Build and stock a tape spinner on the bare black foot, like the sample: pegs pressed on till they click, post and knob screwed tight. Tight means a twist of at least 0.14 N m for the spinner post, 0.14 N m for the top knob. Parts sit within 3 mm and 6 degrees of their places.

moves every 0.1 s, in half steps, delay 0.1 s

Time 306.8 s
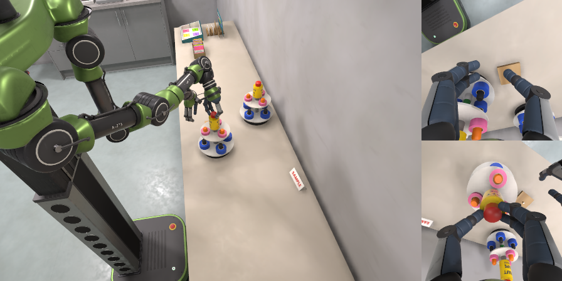C547 R492698481500600500441500581024t500479644i512520646m488521646e440635418 L461727512500600500536500593041t500530646i512471647m488472646e382685451

R498498498500440500500t500498500i500502500m500502500
R498498498500398500500
R498498496500378500500
R498498496500368500500
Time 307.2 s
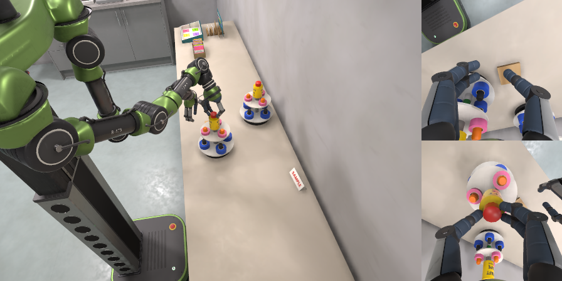C547 R492698481499600500416499554029t500476645i512522646m488523646e438642415 L461727512500600500536500593041t500530646i512471647m488472646e382685451

R498498496500366498500
R498498496502364498500
R498498496502364498500
R498498498502382498500t500499501i500501501
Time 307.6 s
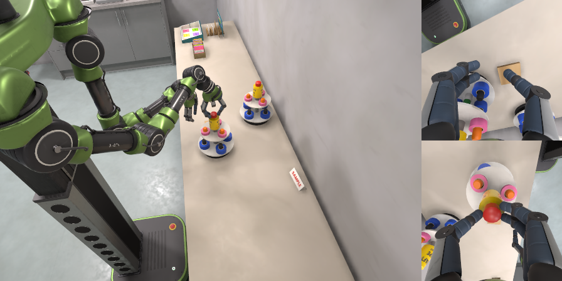C547 R492698481499600499404499473029t500476645i512522646m488523646e434657404 L461727512500600500536500593041t500530646i512471647m488472646e382685451

R500496498502422498500t500503500i500498500m500497500
R500498498500480500500t500508498i500494499m500494499
R498500496500550500500t500512496i500490497m500490497
R498500496500602500500
